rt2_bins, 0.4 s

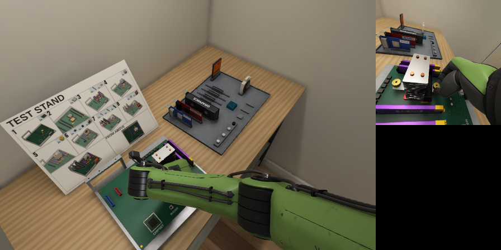R 312 -572 58, 10 -28 -96, -91 -41 2, 4, tips 12 33 125, 16 60 125, 6 45 70, -10 41 63. Base. Camera 273 -237 730, -1 -63 -78, -100 2 0

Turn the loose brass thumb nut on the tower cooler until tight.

0 128 128 128 128 128 128 225 122 114 131 129 142 131 128 128 128 128 128 128 128 128 128
